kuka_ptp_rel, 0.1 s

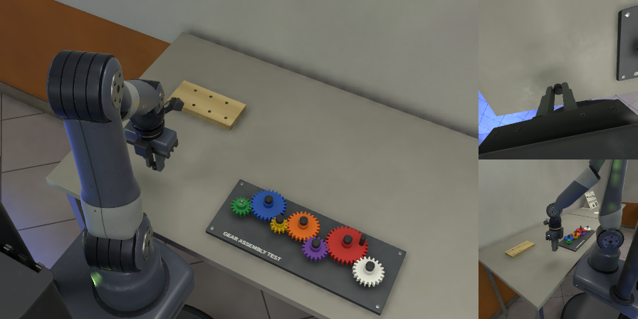R joints -21 12 121 1 47 17, 314 103 101, 1 2 -100, 7 -100 -2, 18. Torso joints 457. Base. Camera -330 -480 1177, 54 30 -78, 49 -87 0

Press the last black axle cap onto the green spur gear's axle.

PTP_REL {A1 5.38, A2 -0.37, A3 0.07, A4 0.17, A5 0.48, A6 -4.17}
GRIP(0.0)
